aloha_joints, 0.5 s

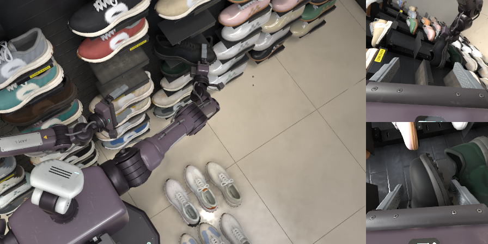R joints 30 67 -112 42 52 -31 43, 424 -775 820, 80 -59 -13, -5 14 -99, 96. L joints 96 -10 -117 99 12 -29 -151, 334 -358 1055, 21 -95 -24, -37 15 -92, 110. Torso joints 743. Camera -246 -98 2689, 23 -22 -95, -55 -83 6
[1.677, -0.174, -2.048, 1.729, 0.214, -0.513, -2.641, 1.00, 0.515, 1.163, -1.963, 0.725, 0.900, -0.544, 0.757, 0.87, 0.743]

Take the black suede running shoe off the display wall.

[1.676, -0.175, -2.048, 1.727, 0.213, -0.512, -2.640, 1.00, 0.516, 1.167, -1.962, 0.732, 0.899, -0.542, 0.755, 0.32, 0.743]
